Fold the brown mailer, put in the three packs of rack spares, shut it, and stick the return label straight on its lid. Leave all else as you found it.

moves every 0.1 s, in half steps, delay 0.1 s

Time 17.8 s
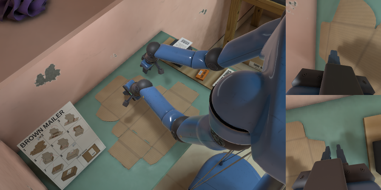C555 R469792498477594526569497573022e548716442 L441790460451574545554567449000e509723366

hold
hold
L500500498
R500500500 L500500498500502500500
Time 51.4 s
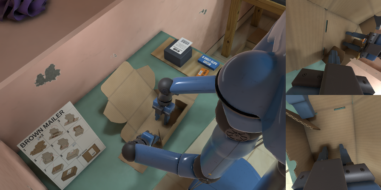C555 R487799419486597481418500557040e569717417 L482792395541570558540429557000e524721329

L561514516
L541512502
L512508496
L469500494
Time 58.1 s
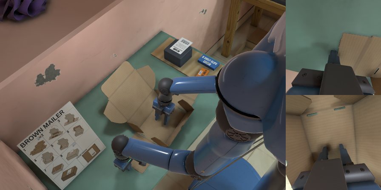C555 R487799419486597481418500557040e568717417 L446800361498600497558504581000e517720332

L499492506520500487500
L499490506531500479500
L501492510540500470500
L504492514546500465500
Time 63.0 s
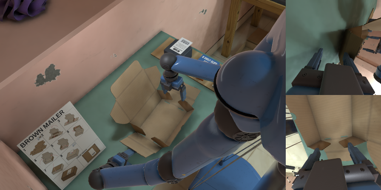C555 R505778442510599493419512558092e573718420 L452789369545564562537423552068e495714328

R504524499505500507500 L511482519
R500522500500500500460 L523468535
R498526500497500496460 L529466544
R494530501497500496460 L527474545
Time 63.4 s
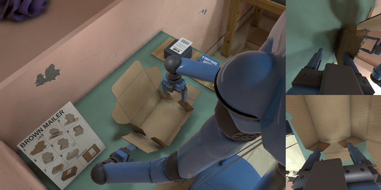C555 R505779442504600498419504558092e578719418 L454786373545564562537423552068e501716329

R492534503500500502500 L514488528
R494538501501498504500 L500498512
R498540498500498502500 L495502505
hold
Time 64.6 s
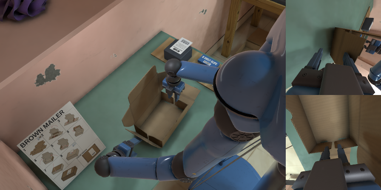C555 R503783442500600500418500558027e579720418 L458782379545564562537423552068e506718330

R502526502 L498502502
R502528502
R502528502
hold
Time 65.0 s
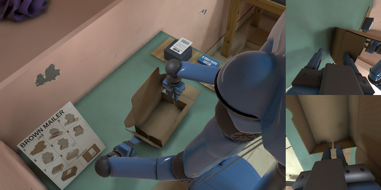C555 R503785442499600500418499558020e579720418 L459782379545564562537423552068e506718330

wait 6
L499502504
hold
hold
hold
L506504513500498500500
L513506522
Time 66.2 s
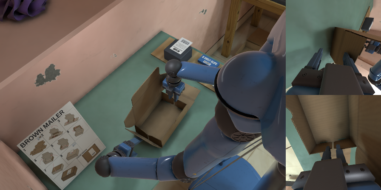C555 R503785442499600500418499558020e579720418 L459782379544564563537423552068e507718330

L518508528498500500500
L521510535494500503494
L532506552493496509500
R502524500 L540498565494490513500
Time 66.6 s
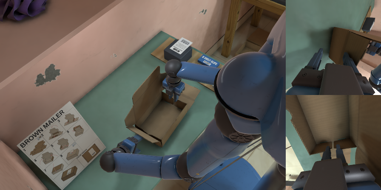C555 R503784442500600501419499558020e579720418 L463783384542566562538425554067e510719330

L535506560494486517497
L525520549493484523496
L516524542490484530500
L512522539487482534494
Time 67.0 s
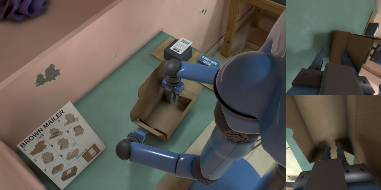C555 R502784443498600502419497558023e579720418 L469785394526574562543434561055e524721329

L511522537483482539500
L509524533478484546494
L501520524471486549500
L498528514465488551494
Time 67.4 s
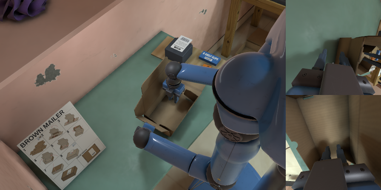C555 R503787442500600501418499558023e579720418 L469787399501583556551452571043e535722324

L491530507464492556500
L486520502466494555494
L482512499471496553500
L481506497476498546494
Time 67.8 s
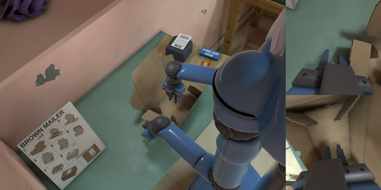C555 R503788442500600500418500558023e579720418 L467792400463588531558496581031e537722320

L483502496487500534500
L486498498499500522494
L492500497504500512500
L494500499505500505494
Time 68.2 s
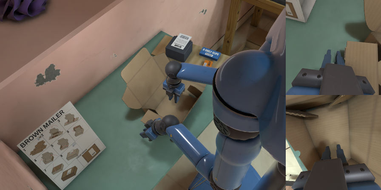C555 R503787442500600500419500558023e579720418 L464792399446580526557512581018e537721319

L496500501503500504500
L498500502501500504496
hold
L500500500498500500497
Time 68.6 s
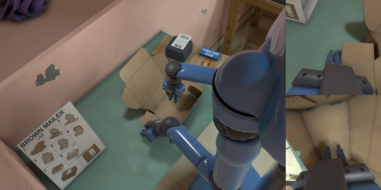C555 R503787442500600500418500558023e579720418 L464792399444578528557512581006e537721318

hold
L500500502500500502500
L500498502
L500494500
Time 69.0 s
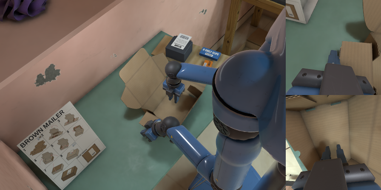C555 R503787442500600500418500558023e579720418 L464791399444578528557512581000e537721318

hold
hold
L500500502
hold
R500504498496500503517 L498500498
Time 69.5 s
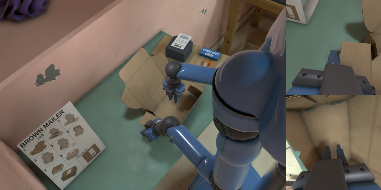C555 R503787442500600500418500558023e579720418 L464791399444578527557512581000e537721318

R496522486478500515500 L490500485
R494540475462498528500 L477498467
R495546482473498520500 L467498452
R499544494491500507500 L461498443500500498500
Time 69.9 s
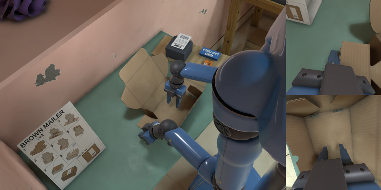C555 R503794439488598482418500557040e581720418 L460790394444578528557512581000e539721317

R500536498 L461498441503502492500
R500528498 L463500443506504483540
R493520491 L473502449510506470500
R485520480 L478504459514508460500
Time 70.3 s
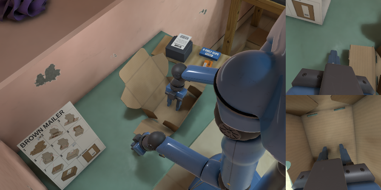C555 R502799439486597481418500557040e580720419 L452790381453582531560503580000e543721318

R470520462 L479504467518510455500
R458520447 L481504466517512453500
R452520436 L480502462517512453500
R452520430 L482502458517512453500
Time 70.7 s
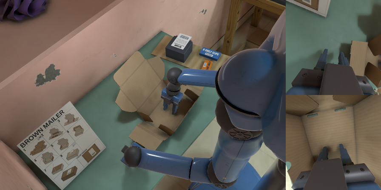C555 R496799432487597481418500557040e577719419 L449790373485588545562472574040e535722325

R454520432 L484502458517512453500
R459520439 L482500458517510453500
R469520452 L480498460516510453500
R479520465 L482496462514510456500
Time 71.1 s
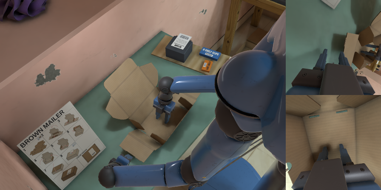C555 R487799420487597482418500557040e569717417 L446790363519579558552442563040e513720327

R489524477 L485496468513510462500
R496526486 L488498471512508470500
L492498483507504481500
hold
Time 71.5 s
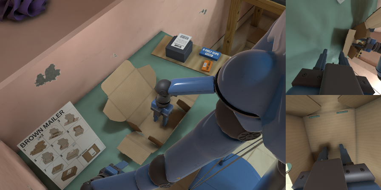C555 R485799417487597482418500557040e566716417 L443789357541566563539425554040e488710323

L498504500
hold
hold
hold
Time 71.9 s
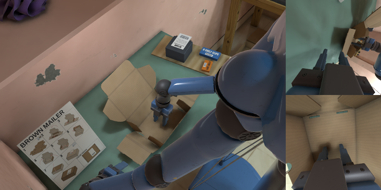C555 R485799417487597482418500557040e566716417 L443788356543564563537424553040e485708323

hold
L493504497
L493506497
hold
hold
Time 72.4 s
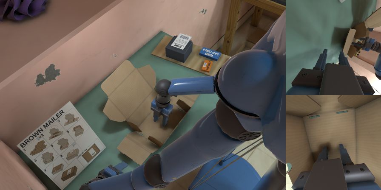C555 R485799417487597482418500557040e566716417 L443789356543565563537424553040e484708323

L491508520494506503476
L487516538491510505500
L497526539493506505500
L511530533494502503500
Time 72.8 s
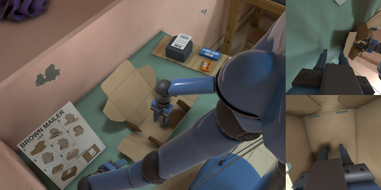C555 R485799417487597482418500557040e566716417 L442790360544568559541426554039e482706325

L516520528
L516508526500500500508
L514496524505498495500
L514486524509500493524
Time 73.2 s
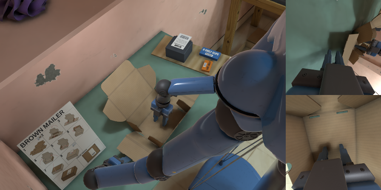C555 R485799417487597482418500557040e566716417 L447794367544569557542428555016e486709329

L516476528511500490500
L521468533511500490536
L526460539507500495500
L528458540502500498511
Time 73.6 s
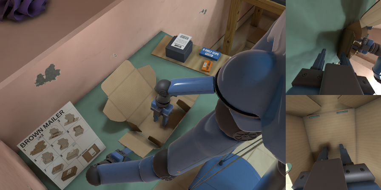C555 R485799417487597482418500557040e566716417 L451787374548562562538422550055e491711330

L530460542498500500500
L531464546496500503500
L529470544495500505500
L529474544495500505500
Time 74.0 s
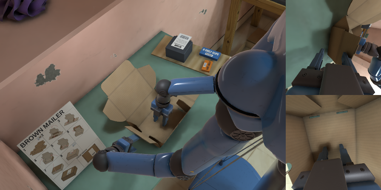C555 R485799417487597482418500557040e566716417 L459778383546565560540424552060e504717331

L531486546
L529498544
L516504528500500498500
hold
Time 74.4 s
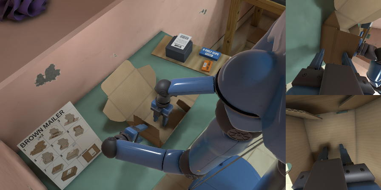C555 R485799417487597482418500557040e566716417 L466775393545567559541426553060e512719332

hold
hold
L478504477502500498503
L459508455504500497506
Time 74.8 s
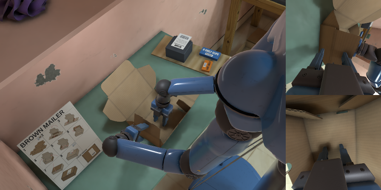C555 R485799417487597482418500557040e566716417 L466775392545567559541426553060e513719332

L449524441504500497500
L444538435504500497508
L449546439
R501520492 L454550448
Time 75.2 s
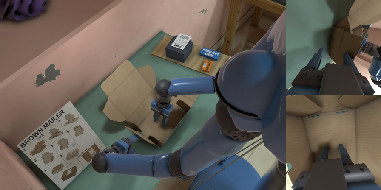C555 R484799417487597482418500557040e566716417 L456781379546564561539423551068e504717331

R501490492500502498500 L464546461
R501452494503502495540 L473536469
R498408502507502495540 L487518482
R510388511511502494540
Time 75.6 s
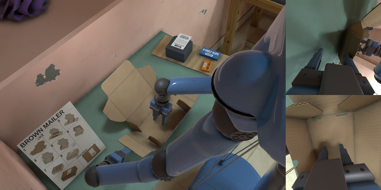C555 R484794416489598483419501558040e568717416 L449789371547564561539423551068e491712329

R531406544513502492540
R546436580513502490540
R553466600511504490500
R555486603511504490500 L498502502
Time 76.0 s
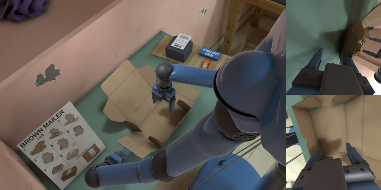C555 R491774428494600493420500560088e572718416 L449789371546564561539423551068e490711329

R544506585511502490500
R533518560509502493500
R519530532503500493500
R509534509499500494500
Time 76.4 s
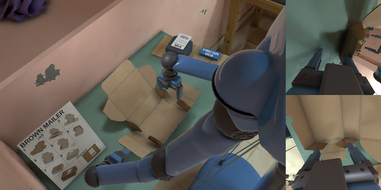C555 R500776445500600499421501561092e575719419 L449790371547564561539423551068e490711329

R508522497
R511514492
R509518493505500505500
R506522497510500513500 L501498504
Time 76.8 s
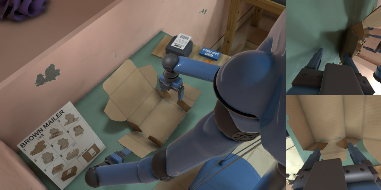C555 R501778444500600500421500561092e576719419 L449790371546564561539424551068e490711329

R504524497505500509500 L511484519
R505522495500500500460 L523468533
R509524493498500498460 L530466542
R512528488497500496460 L535472546
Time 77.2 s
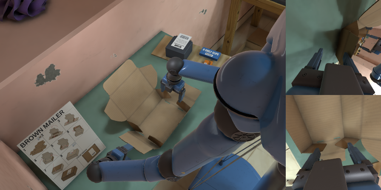C555 R501780444493600506421491561091e581720417 L452785375546565561539424551068e496714330

R514534486493500491500 L533476546
R514536486488500486460 L528478540
R509532493488500488460 L521482533
R502524498495500495477 L514490526
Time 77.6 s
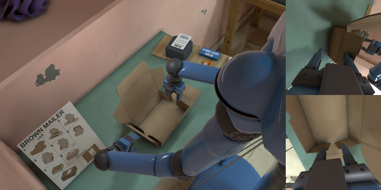C555 R503781442497600502421496561052e580720417 L459780383546565561540424551068e505717331

R500522500498500498500 L506494515
R500524500498500498495
R502526500
R500524500
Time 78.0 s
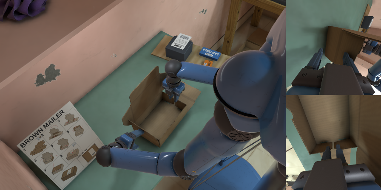C555 R503784442500600500421500561020e579720418 L461778386546565561539424551068e508718332

hold
R502524500
hold
hold
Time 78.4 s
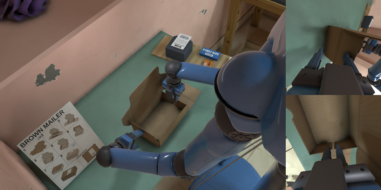C555 R503785442500600501421499561020e579720418 L461778386546564561539424551068e508718332

hold
hold
L499500506
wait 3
L512496525
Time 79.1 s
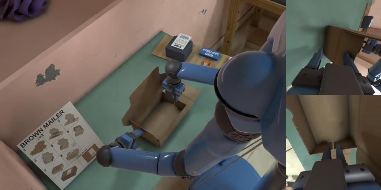C555 R503785442500600501421499561020e579720418 L461778386546564561540424551068e508718332

L525494545
L527504547496500501500
L524514541495500505500
L522520537495494511500
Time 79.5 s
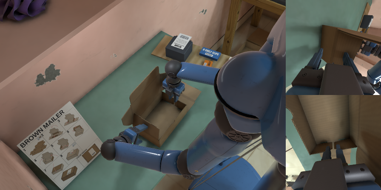C555 R503785442500600501421499561020e579720418 L466777393546565560540424552068e511719333

L519520534496490513500
L511512521497492508500
L503506510
hold
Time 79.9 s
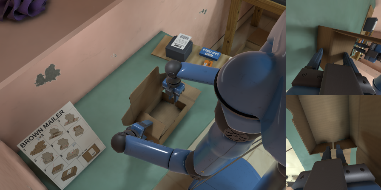C555 R503785442499600501421499561020e579720418 L470780399538571560543429556068e518720332

hold
L497518508495490519494
L496532515487480538500
L494536515484478545500
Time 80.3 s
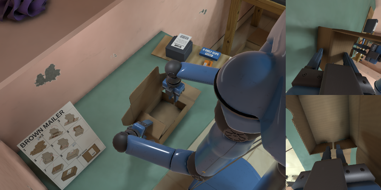C555 R503785442500600501421499561020e579720418 L470782400532573560545433558068e521721331

L490532512481482549500
L485530508475486552494
L483526507471490555500
L482520505469494555494
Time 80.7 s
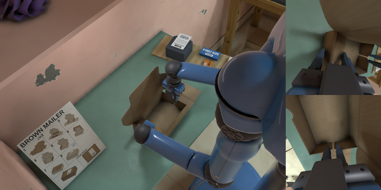C555 R503785442499600501421499561020e579720418 L469788401494586550556462573056e534722325

L480514501471496553500
L477510497474498546494
L477508493477500540500
L479504495488500530494
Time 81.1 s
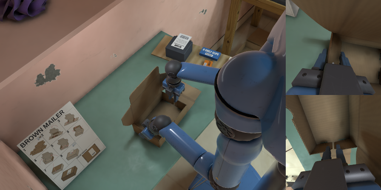C555 R503785442499600501421499561020e579720418 L465791401458585531561501579044e536722321

L481502497499500518500
L486502498503500508494
L488502498505500503500
L490502497502500502494
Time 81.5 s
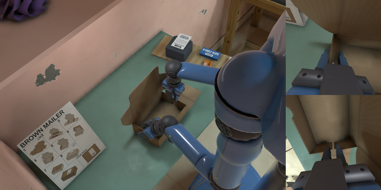C555 R503784442499600501421499561020e579720418 L463791401446579528561513578034e536721320

hold
L492502497498500500494
hold
L493504497498498500494
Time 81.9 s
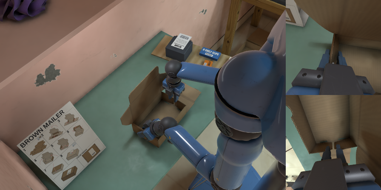C555 R503785442499600501421499561021e579720418 L462791401446578531561511578027e537721320

hold
L494504499
L494504499496498503494
L494500499
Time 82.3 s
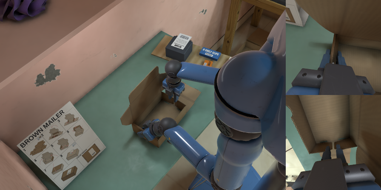C555 R503785442499600501421499561021e579720418 L462791401447578532562510578024e537721320

L494496501
hold
R502524498 L494500501496498503494
hold
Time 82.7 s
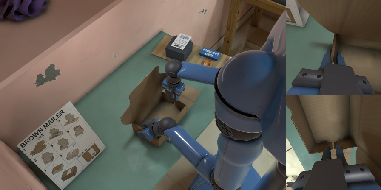C555 R503785442499600501421499561021e579720418 L462790400447578532562510578022e537721319

hold
hold
L496504501494496503494
hold
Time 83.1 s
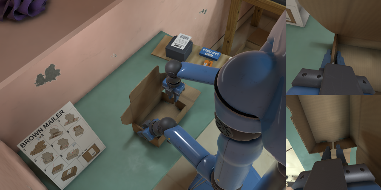C555 R503785442500600501421499561021e579720418 L462790400447578532562510578020e537721319

L496504503496498503504
L496504503496498503490
L496500503
L496498503493496505492
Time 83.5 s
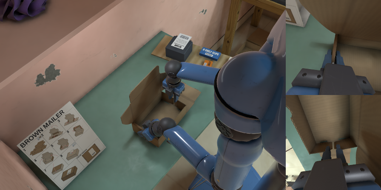C555 R503785442500600501421499561020e579720418 L462790400448579533562509578015e537721319

L496500503493496505493
L496504503495496505493
hold
L497504505
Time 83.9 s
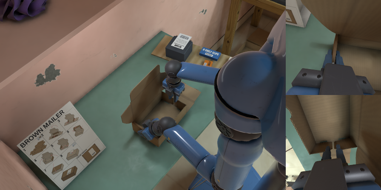C555 R503785442500600501421499561021e579720418 L462789400447579532562509578014e537721319

hold
L497504505
hold
hold
